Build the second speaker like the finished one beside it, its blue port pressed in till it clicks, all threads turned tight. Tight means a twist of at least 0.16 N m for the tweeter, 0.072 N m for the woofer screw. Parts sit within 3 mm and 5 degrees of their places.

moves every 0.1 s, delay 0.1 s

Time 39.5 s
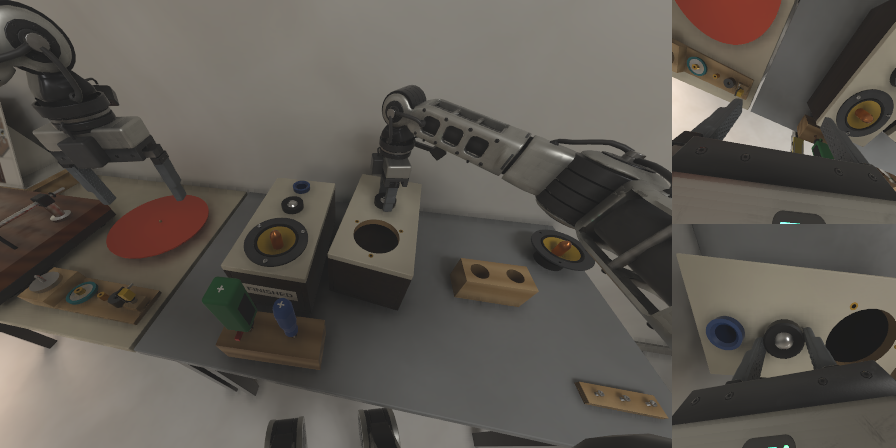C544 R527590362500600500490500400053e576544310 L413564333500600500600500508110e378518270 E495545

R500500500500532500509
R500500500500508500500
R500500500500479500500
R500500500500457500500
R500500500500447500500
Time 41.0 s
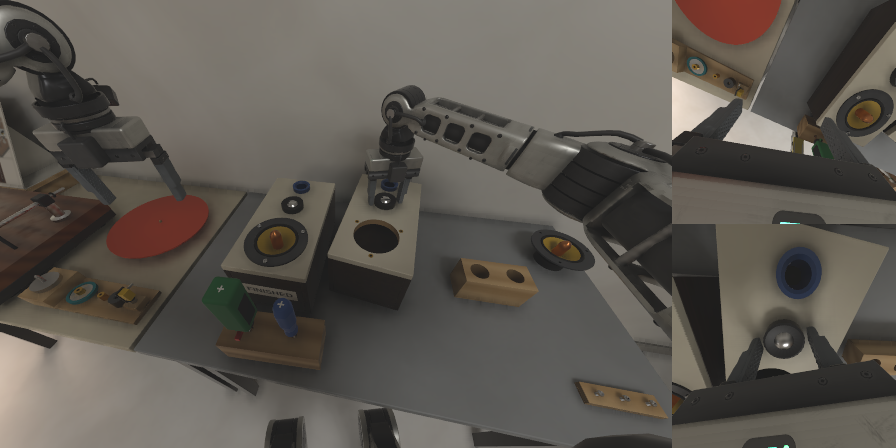C544 R527591362500600500598500520062e577541310 L412564333500600500600500508110e377518270 E495545

R500500500500445500500
R500500500500445500500
R500500500500445500500
R500500500500445500500
R500500500500445500500
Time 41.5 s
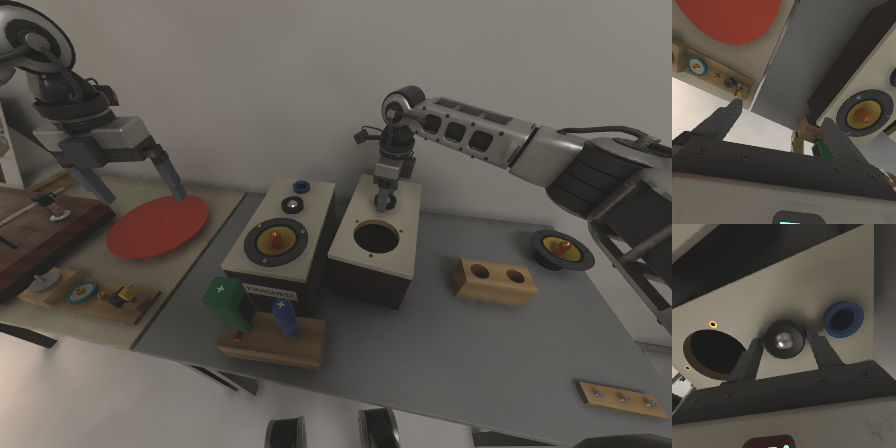C544 R527591362500600500533500594062e577540310 L413564333500600500600500508110e378518270 E495545

R500500500500445500500
R500500500500445500500
R500500500500446500500
R500500500500446500500
R500500501500445500500
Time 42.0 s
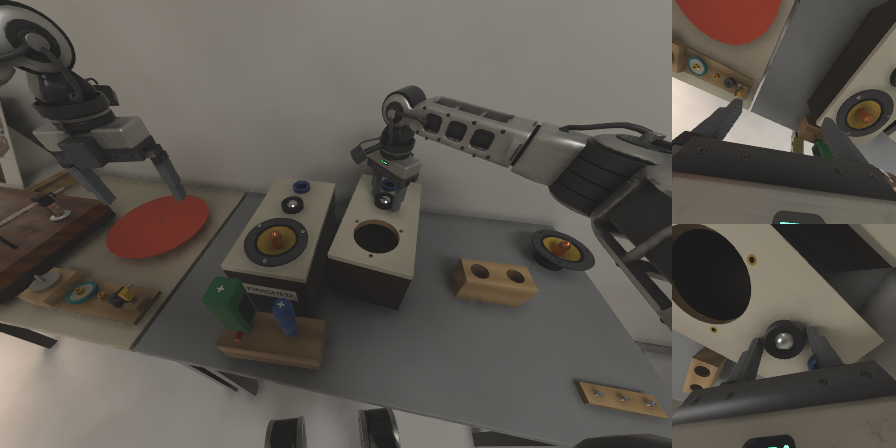C544 R527591362500600500437500578062e577538310 L413564333500600500600500508110e378518270 E495545

R500500501500449500500
R500500500500468499500
R500500500500488499500
hold
R500500500500500500488
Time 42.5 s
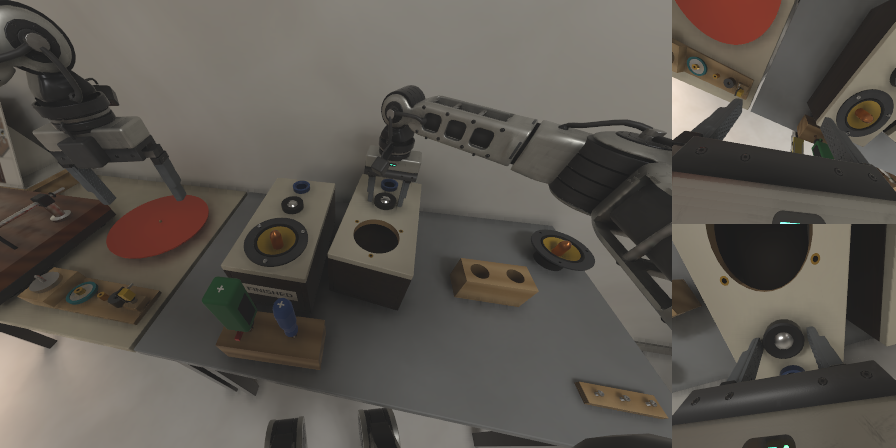C544 R527591363500600500404500529062e577538311 L413564333500600500600500508110e378518270 E495545

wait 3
R500500500500500501496
hold
hold
R500500500500523500500
R500500500500546500500
R500500500500554501500
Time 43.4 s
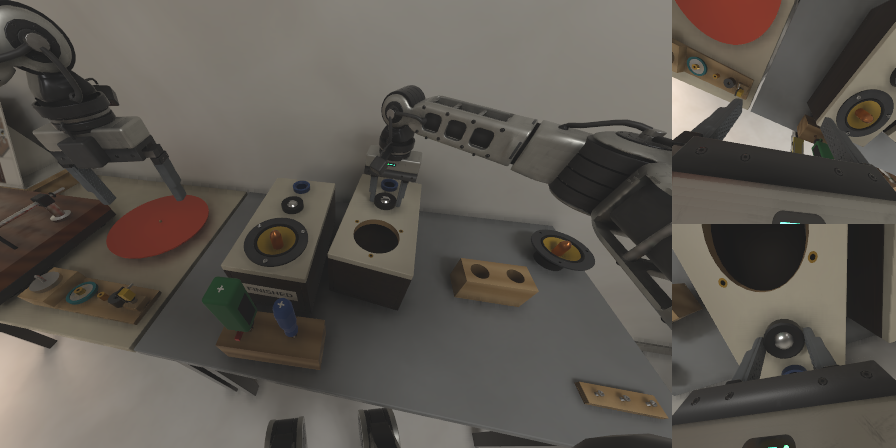C544 R527591363500600500413500550053e577538311 L412564333500600500600500508110e377518270 E495545

R499500500500554501500
R499500500500555500500
R499500500501555500500
R499500500501555500500
R499500500500555500500
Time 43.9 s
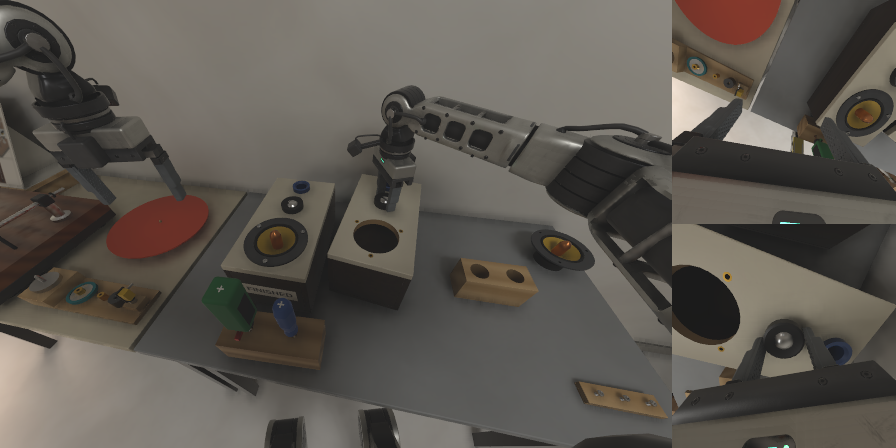C544 R527591362500600500497500600053e577539311 L412564333500600500600500508110e377518270 E495545

R499500500501555500500
R499500500501555500500
R499500501501555500500
R499500501501555500500
R500500501501555500500
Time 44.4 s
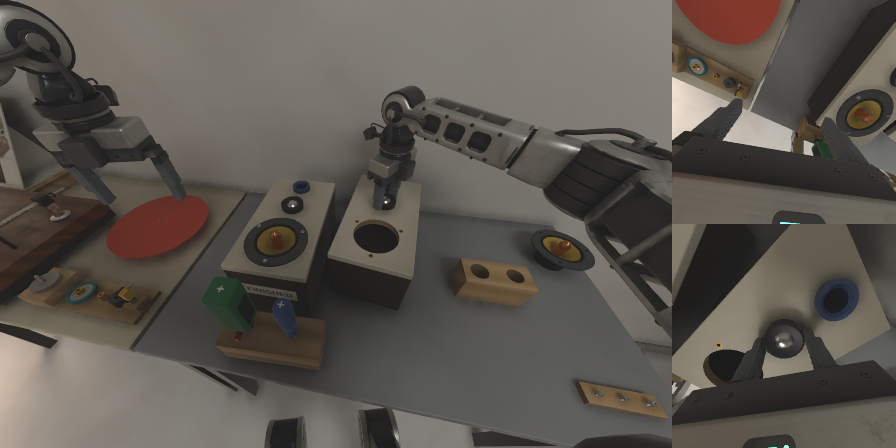C544 R527591362500600499584500554053e577541310 L412564333500600500600500508110e377518271 E495545

R500500501501554500500
R500500501501554500500
R500500501501555500500
R500500501500555500500
R500499501500555500500
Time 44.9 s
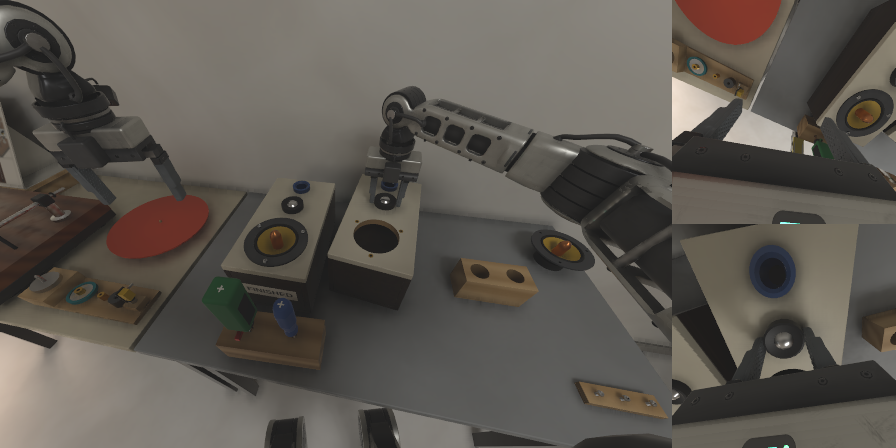C544 R527591362500600500594500467053e577542310 L412564333500600500600500508110e377518271 E495545

R500499501500555500500
R500499501500555500500
R500499501500555500500
R500499500500555500500
R501499500500555500500
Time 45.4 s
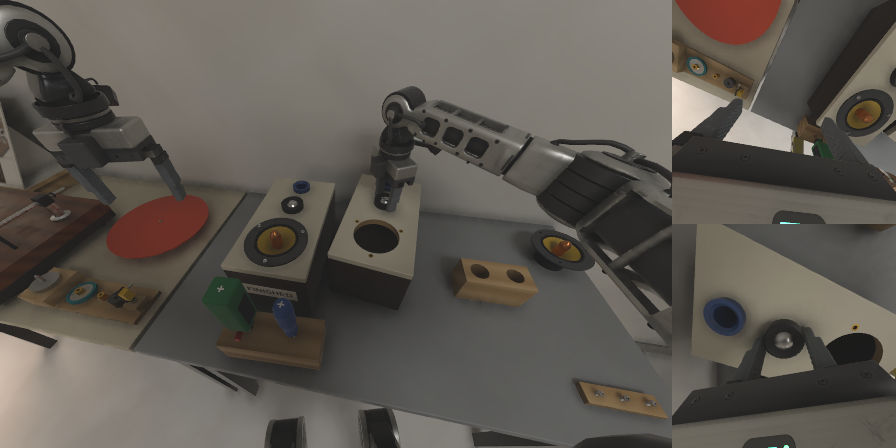C544 R527591362500600500511500401053e576544310 L412564333500600500600500508110e377518270 E495545

R500499500500552500510
R500499500500533500509
hold
R501501500
R501501500500496500500
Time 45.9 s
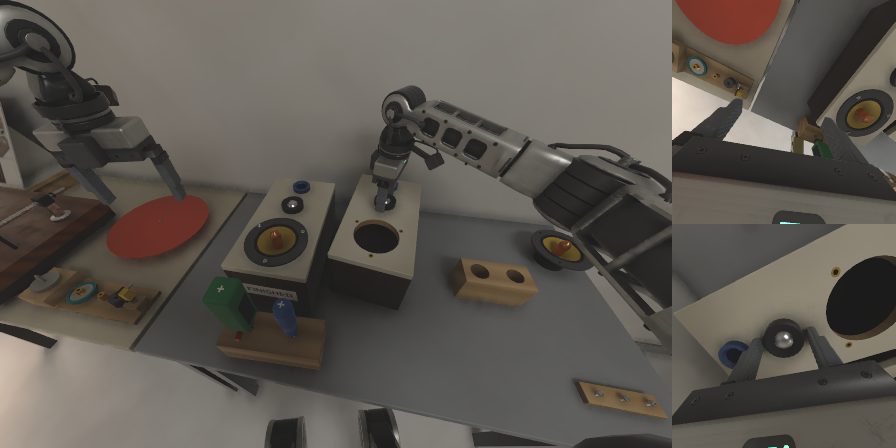C544 R527591363500600500453500412062e576545310 L413564333500600500600500508110e378518271 E495545

R500501500500478500500
R500500500500457500500
R500500500500447500500
R500500500500445499500
R500500500500445499500
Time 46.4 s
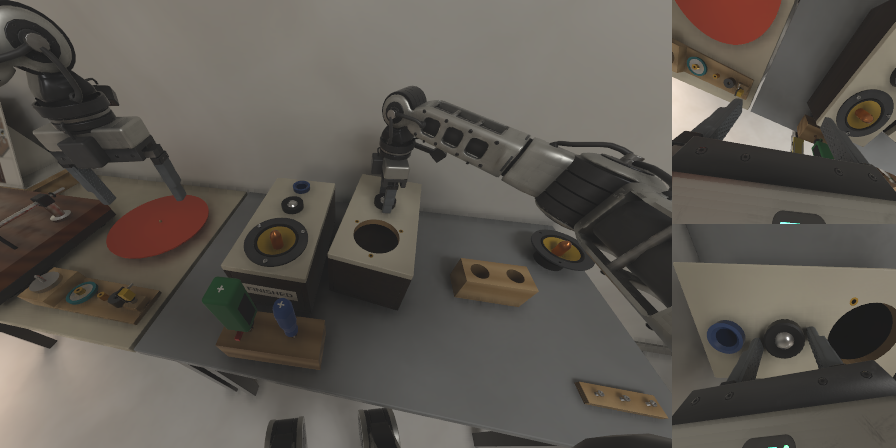C544 R527591362500600500514500401062e576544310 L413564333500600500600500508110e377518270 E495545

R500499500500445500500
R500500500500445500500
R500500500500445500500
R500500500500445500500
R500500500500445500500
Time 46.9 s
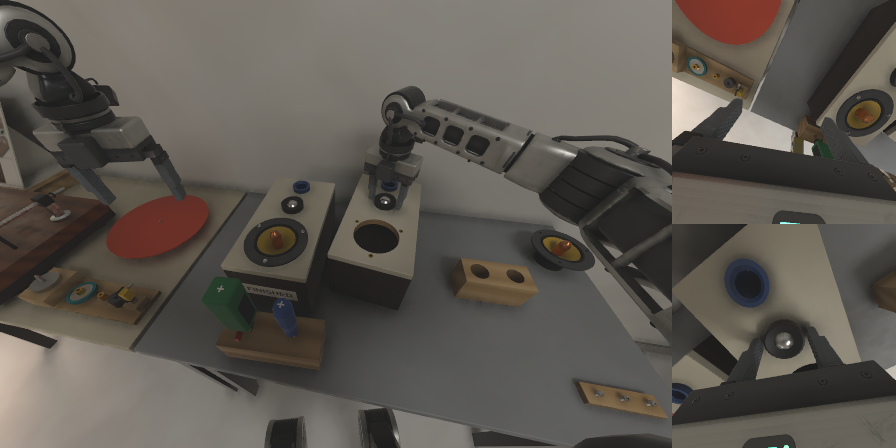C544 R527591362500600500592500461062e577542310 L413564333500600500600500508110e378518270 E495545

R500500500500445500500
R500500500500446500500
R500500500500446500500
R500500500500445500500
R500500500500445500500
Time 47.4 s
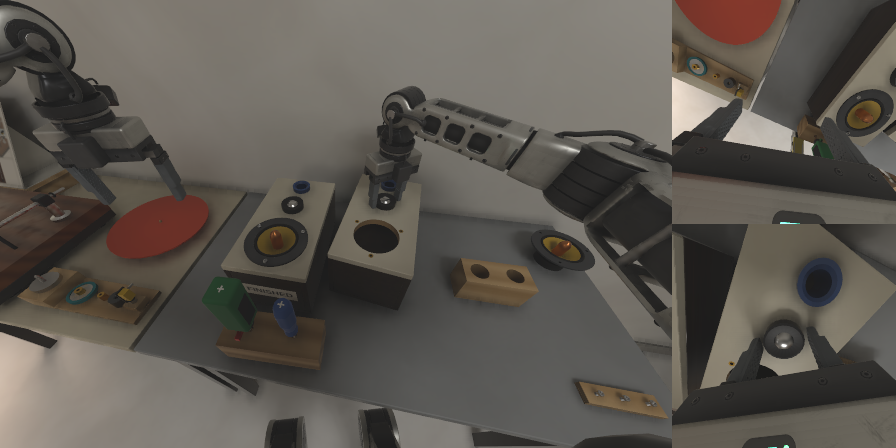C544 R527591362500600500587500549062e577541310 L413564333500600500600500508110e378518270 E495545

R500500500500445500500
R500500500500445500500
R500500500500445500500
R500500500500445500500
R500500500500445500500
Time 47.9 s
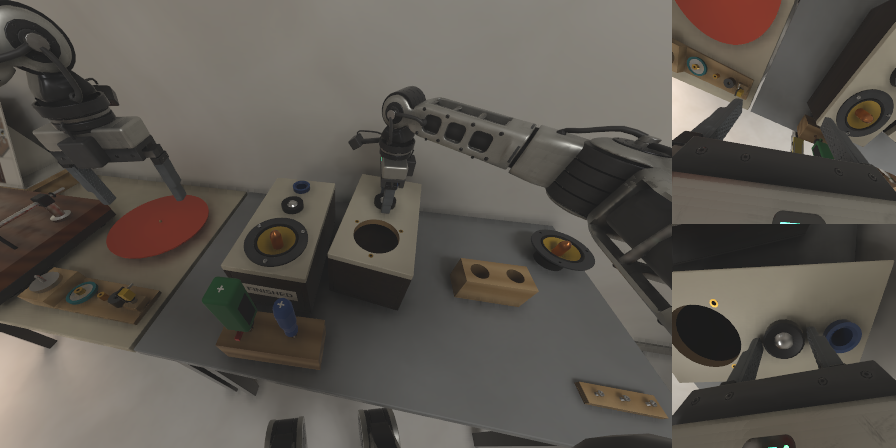C544 R527591362500600500493500600062e577539310 L413564333500600500600500508110e378518270 E495545

R500500500500445500500
R500500500500445500500
R500500500500446500500
R500500500500449500500
R500500500500468500500
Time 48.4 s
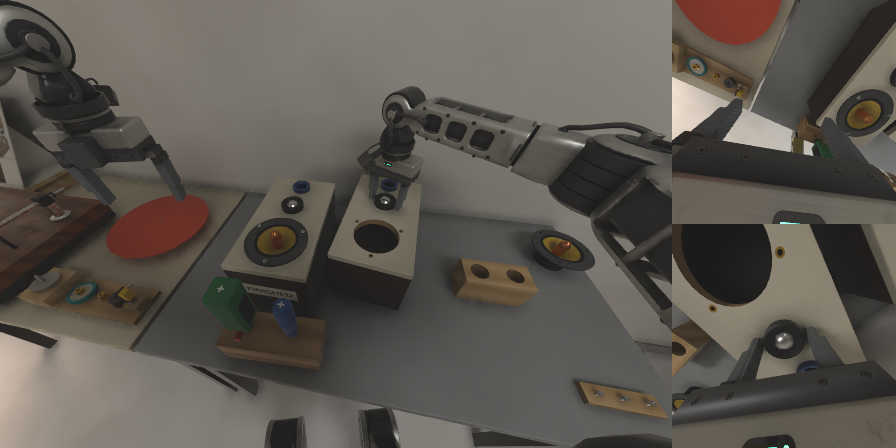C544 R527591362500600500417500555062e577538310 L413564333500600500600500508110e378518270 E495545

R500499500500488500500
hold
R500500500500500499488
hold
R500500500500501500500
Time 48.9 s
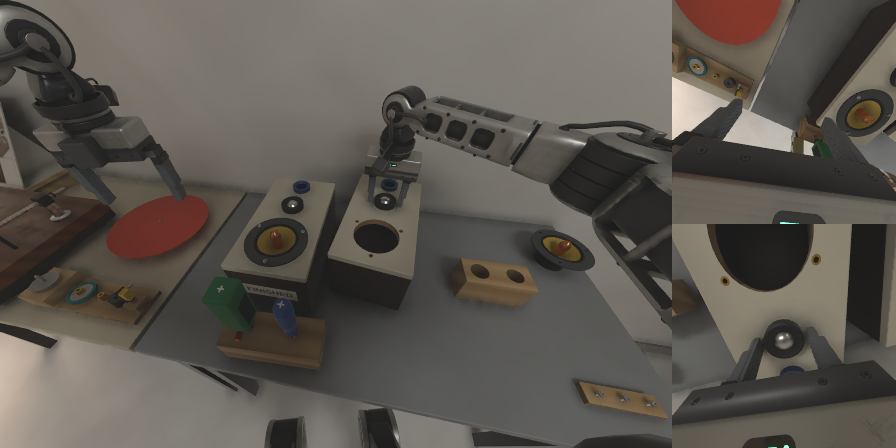C544 R527591362500600500404500529053e577538311 L412564333500600500600500508110e378518271 E495545

hold
R500500500500500500496
hold
hold
R500500500500523500500
R500500500500546500500
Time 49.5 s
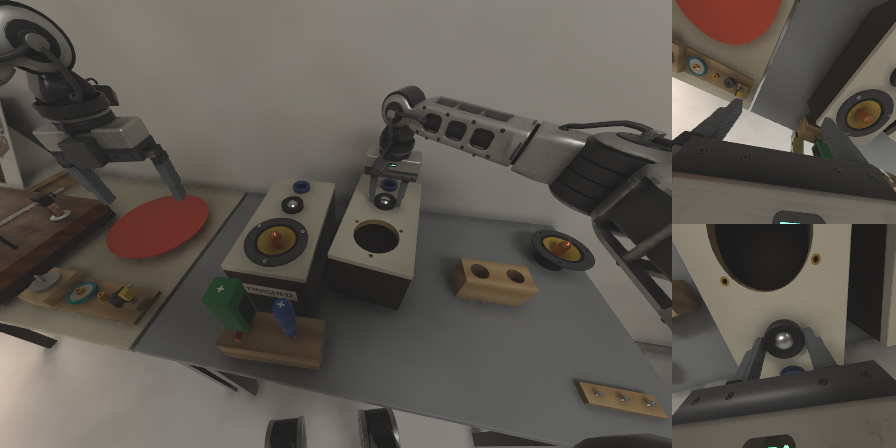C544 R527591362500600500405500533053e577538310 L413564333500600500600500508110e378518270 E495545

R500500500500554500500
R500500500500554500500
R500500500500555500500
R500500500500555500500
R500500500500555500500
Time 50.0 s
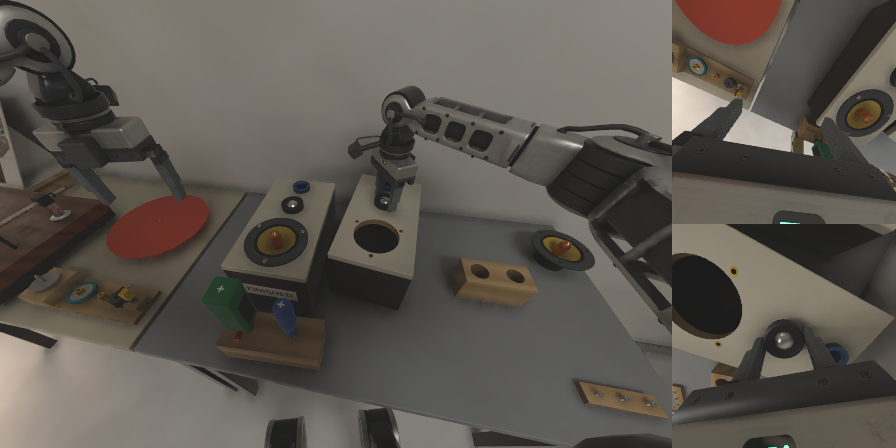C544 R527591362500600500487500599053e577539310 L413564333500600500600500508110e378518270 E495545

R500500500500555500500
R500500500500555500500
R500500500500555500500
R500500500500555500500
R500500500500555500500
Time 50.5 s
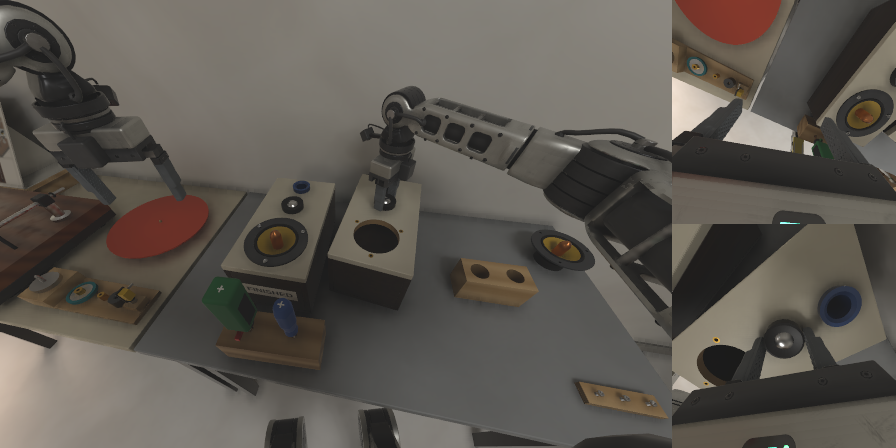C544 R527591362500600500578500563053e577541310 L413564333500600500600500508110e378518270 E495545

R500500500500555500500
R500500500500555500500
R500500500500555500500
R500500500500555500500
R500500500500555500500
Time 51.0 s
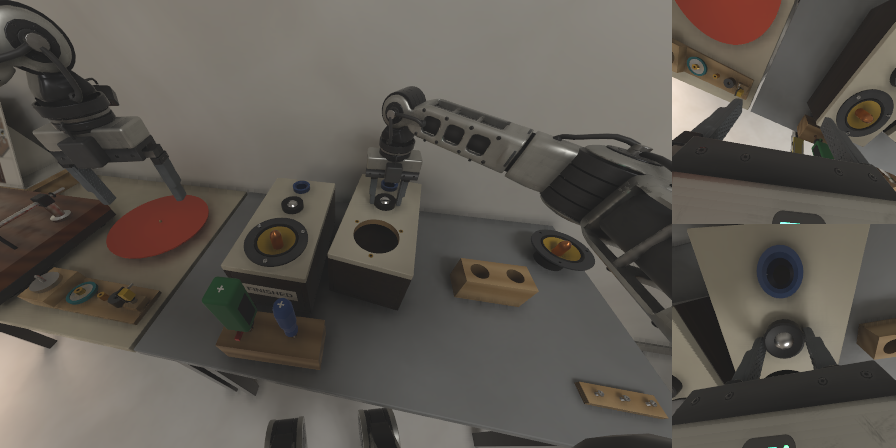C544 R527591362500600500594500466053e577542310 L413564333500600500600500508110e378518270 E495545

R500500500500554500500
R500500500500554500500
R500500500500555500500
R500500500500556500500
R500500500500557500500
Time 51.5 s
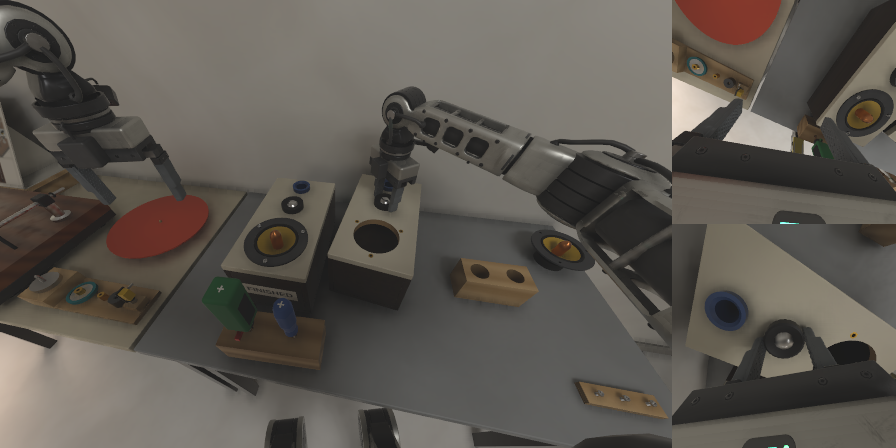C544 R527591362500600500532500405054e576544310 L413564333500600500600500508110e378518270 E495545

R500500500500557500500
R500500500500553500500
R501500500500534500500
R500500500500514500500
hold
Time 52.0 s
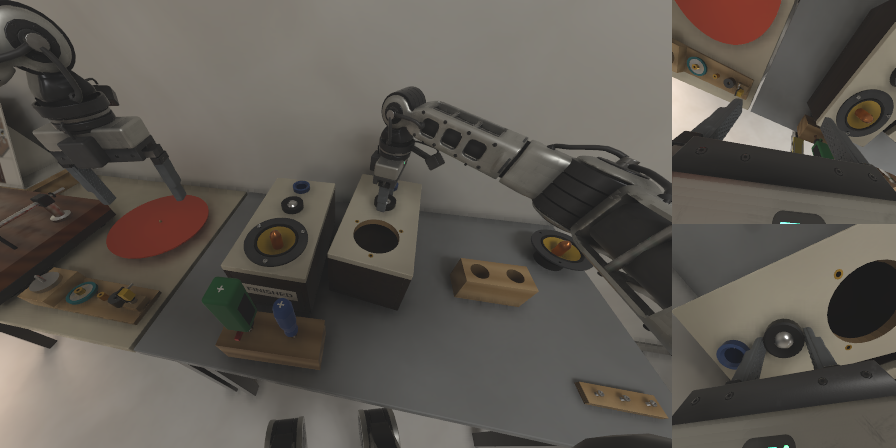C544 R527591362500600500454500411053e576545310 L412564333500600500600500508110e378518270 E495545

hold
R500500500500501500511
hold
hold
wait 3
R500490500
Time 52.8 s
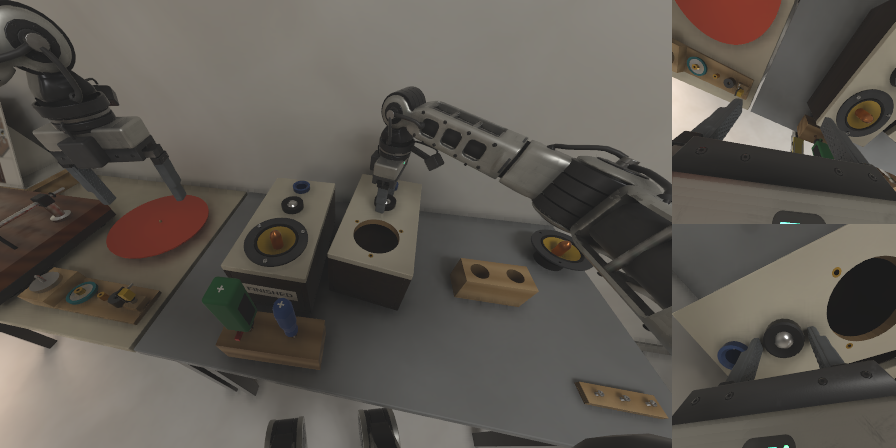C544 R527591362500600500453500412064e576545310 L413564333500600500600500508110e378518270 E495545

R502479500500499500497
R508474499500494500500
R516477497500490500497
R529483496500486500500
R540490495500484500496
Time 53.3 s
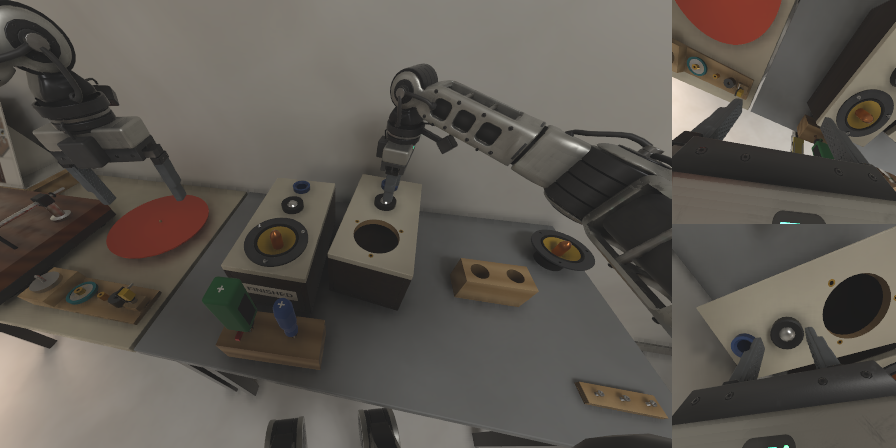C544 R531582362500600500460500408058e578541310 L413564333500600500600500508110e378518270 E495545

R547497494500483500500
R549502493499482500496
R549505493499481500500
R548507493500481500496
R548508493500482500500
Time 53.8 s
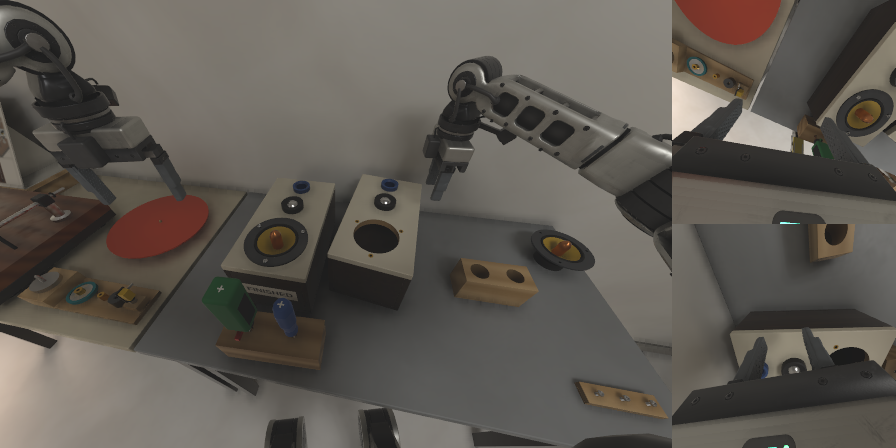C544 R555580358500600500491500400050e595540300 L413564333500600500600500508110e378518270 E495545

R548508493500482499496
R548508494500482500500
R548508493500482500497
R549508493500482500500
R549508493500481500496
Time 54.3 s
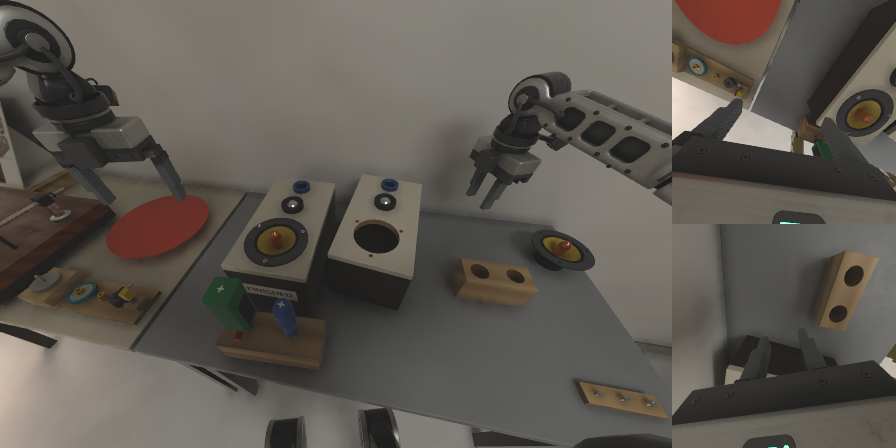C544 R584585354500600500528500404039e610540286 L412564333500600500600500508110e377518270 E495545

R548509493500481499500
R548509494500481499500e511495484
R548509494500482500500
R548509494500482500500
R548511493500481500500
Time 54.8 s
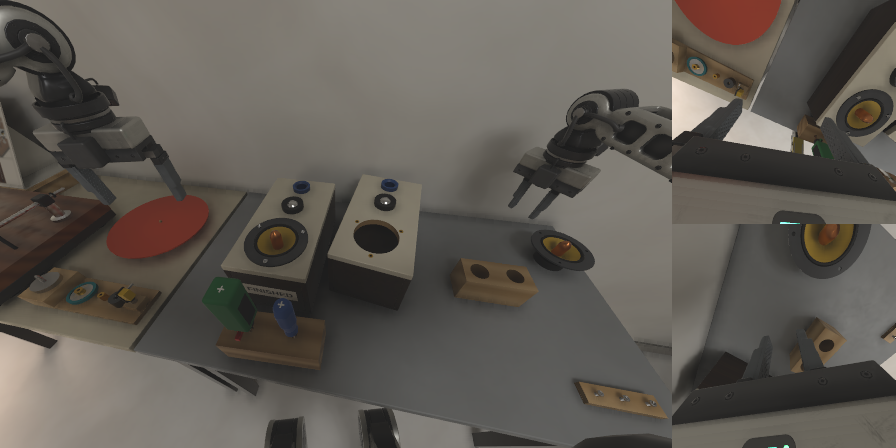C544 R608589351500600500556500417035e615539279 L413564333500600500600500508110e378518270 E495545

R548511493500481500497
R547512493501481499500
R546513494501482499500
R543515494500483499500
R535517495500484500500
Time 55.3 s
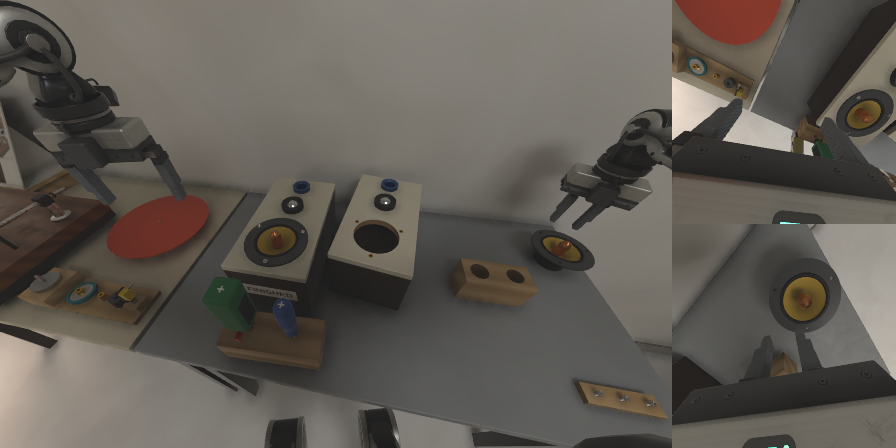C544 R633595347500600500581500441032e616539277 L413564333500600500600500508110e377518270 E495545

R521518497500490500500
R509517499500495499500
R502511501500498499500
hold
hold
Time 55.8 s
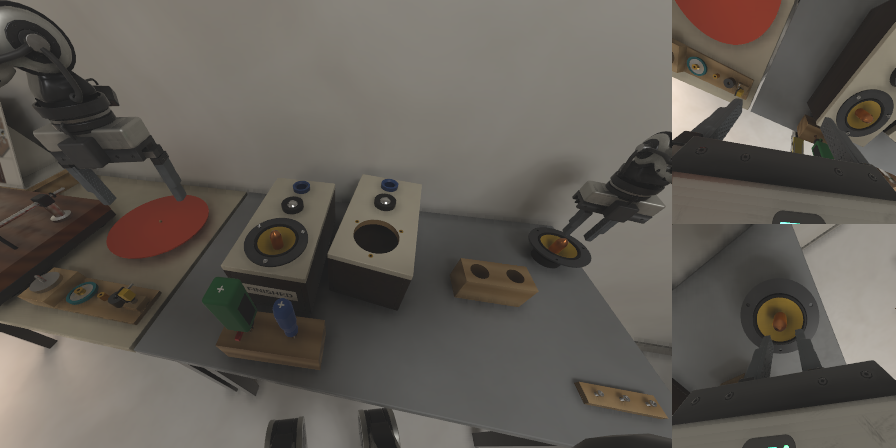C544 R644604345500600500589500455032e613542280 L412564333500600500600500508110e377518270 E495545

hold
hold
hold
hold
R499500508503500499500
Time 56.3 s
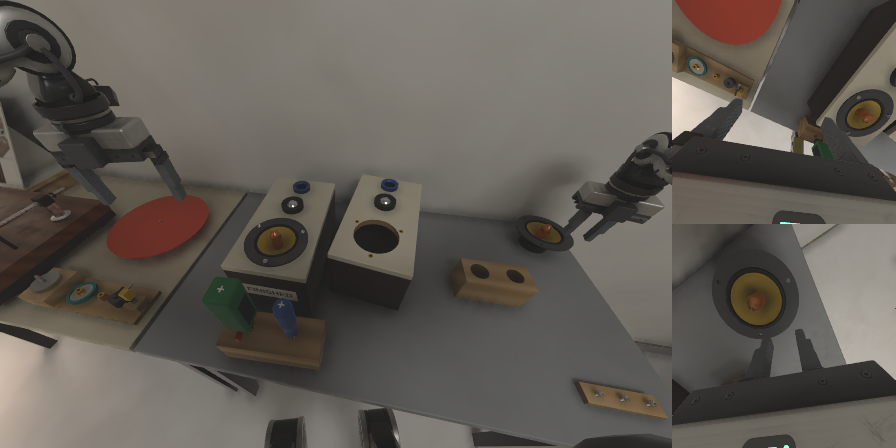C544 R644604345500600500589500455032e613542280 L412564333500600500600500508110e378518270 E495545

R498500517506500497500
R496500524508499496500
R496500527509499496500
R497500524508499496500
R499500519507500497500
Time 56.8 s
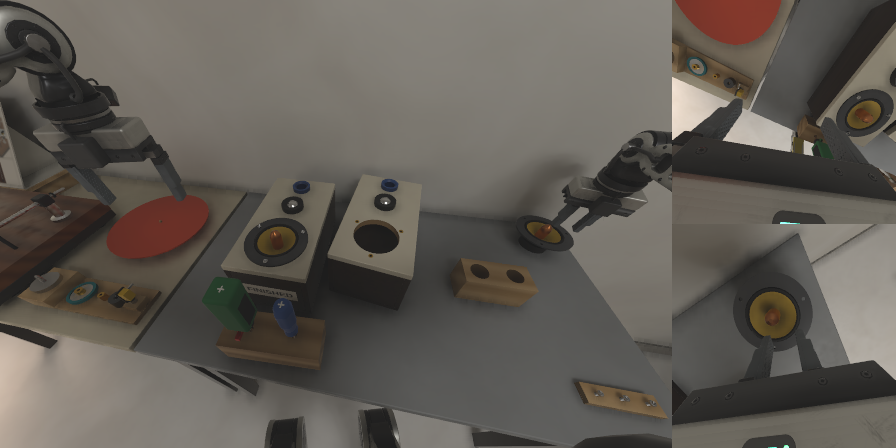C544 R643604354505599511590500456032e612543282 L413564333500600500600500508110e378518270 E495545

R499500511504500498500
hold
hold
hold
hold
hold
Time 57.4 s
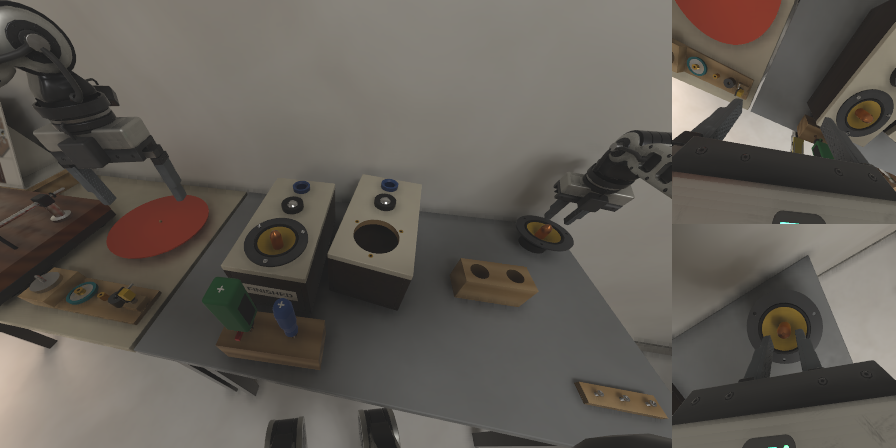C544 R642604360508598517590500456032e611543284 L413564333500600500600500508110e378518270 E495545

hold
hold
hold
R501500499
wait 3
R499509501
R499517502
R500524502
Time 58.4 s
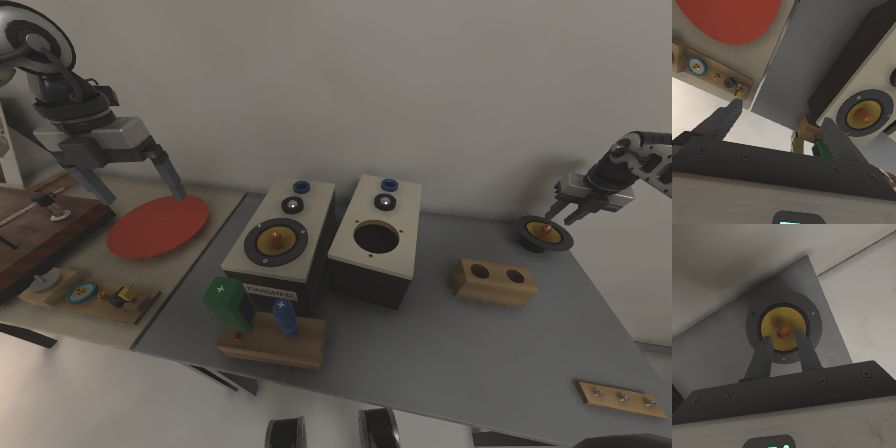C544 R642606360508598517590500456032e610545284 L413564333500600500600500508110e378518271 E495545

R500526501
R500522500
R500513500
R500506500
hold
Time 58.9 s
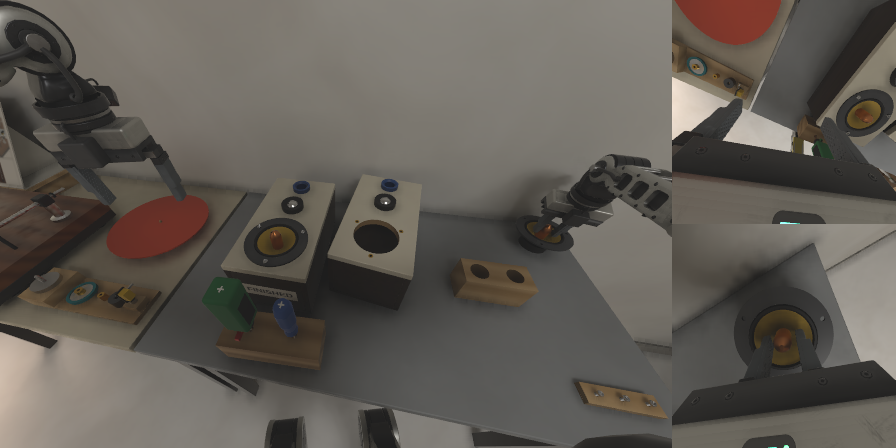C544 R642616360508598517590500456032e607548287 L412564333500600500600500508110e377518270 E495545

hold
R500500500500500500468
hold
hold
hold
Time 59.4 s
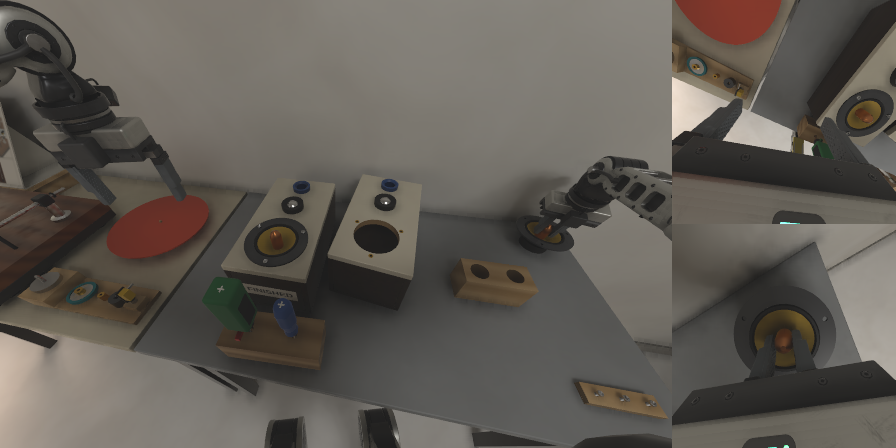C544 R642617360509598517590500456023e607549287 L413564333500600500600500508110e378518270 E495545

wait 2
R499490499
R496480498
R483471497501498500500
R469467493501497500500
R459470489501496500500
